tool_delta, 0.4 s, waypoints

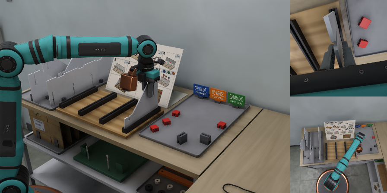R -23 692 1434, 0 100 0, 78 0 -62, 19. Base. Camera 827, -2 44 90, 100 5 0

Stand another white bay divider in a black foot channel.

R501492405500500497500 B500500500
